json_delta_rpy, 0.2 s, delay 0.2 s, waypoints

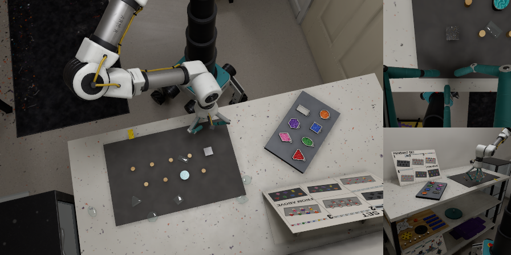R 312 -332 25, 8 -5 -100, -90 -43 -5, 37, tips 0 -25 168, 22 12 167, -21 12 167. Base. Camera 544 -661 1242, -21 22 -95, 74 67 -1

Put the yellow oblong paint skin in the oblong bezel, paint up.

{"arm": {"position": {"x": -100.7, "y": -109.5, "z": -3.2}, "rotation": {"roll": -1.9, "pitch": 0.2, "yaw": 15.3}, "thumb": {"thumb_x": 0.0, "thumb_y": -0.2, "thumb_z": -0.2}, "index": {"index_x": -0.1, "index_y": -0.3, "index_z": -0.2}, "middle": {"middle_x": -0.2, "middle_y": 0.1, "middle_z": 0.1}}, "base": {"forward": 0.0, "left": 0.2, "turn_left": 0.0}}
